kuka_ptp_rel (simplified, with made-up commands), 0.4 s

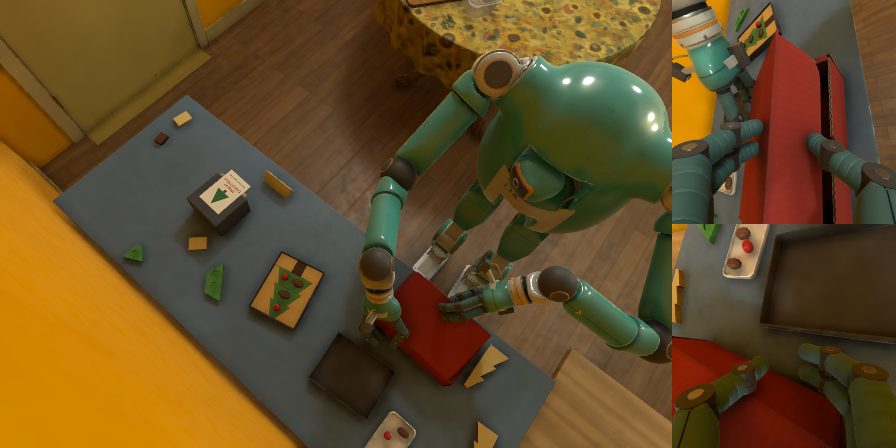R joints 60 20 -15 74 49 -84 106, 626 -65 54, 31 47 -83, 31 -87 -38, 28, tips 0 -23 145, 12 22 147, -12 22 147. L joints 56 39 -39 122 46 -73 60, 483 1 128, 51 -54 -67, -78 5 -62, 41, tips 0 30 144, 12 -27 146, -12 -31 146. Torso joints 475. Base. Camera 832 -87 1093, -32 -23 -92, -64 77 3

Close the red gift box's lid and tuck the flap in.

R: PTP_REL {A1 1.16, A2 0.08, A3 0.25, A4 -0.57, A5 0.23, A6 -0.64, A7 0.12}
R: GRIP(28.1)
L: PTP_REL {A1 3.49, A2 -1.59, A3 1.60, A4 -7.32, A5 14.62, A6 -6.20, A7 0.64}
L: GRIP(23.3)
L: SET_thumb({thumb_x 0.0, thumb_y -1.7, thumb_z 0.4})
L: SET_index({index_x 0.0, index_y 0.9, index_z 0.0})
L: SET_middle({middle_x 0.0, middle_y 1.7, middle_z 0.2})
